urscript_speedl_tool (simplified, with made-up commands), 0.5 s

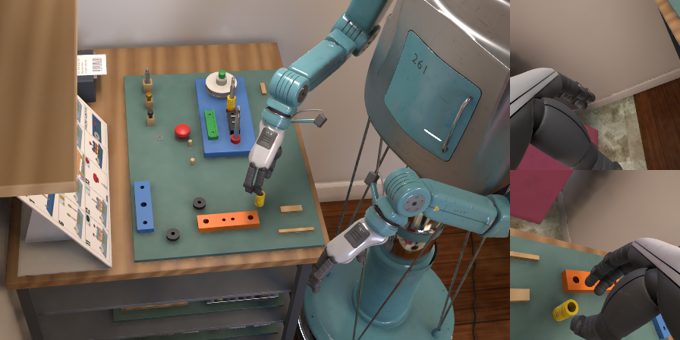R 115 1239 1031, -1 100 -3, -51 -3 -86, 38, tips 15 20 124, 24 74 125, 6 73 125. L 257 1184 770, 0 100 0, 84 0 55, 96, tips 15 12 123, 21 -106 124, 4 -106 125. Base. Camera 2105, 6 76 65, 100 -8 0

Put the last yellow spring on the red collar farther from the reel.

right: speedl(in_tool([0.001, -0.001, 0.027, 0.00, 0.00, 0.00]), a=5)
right: rq_move(151)
right: set_thumb([0.000, 0.000, 0.000])
right: set_index([0.000, 0.000, 0.000])
right: set_middle([0.000, 0.000, 0.000])
left: speedl(in_tool([0.000, 0.000, 0.000, 0.00, 0.00, 0.00]), a=5)
left: rq_move(0)
left: set_thumb([0.000, 0.000, 0.000])
left: set_index([0.000, 0.000, 0.000])
left: set_middle([0.000, 0.000, 0.000])
set_base([0.000, 0.000, 0.000])
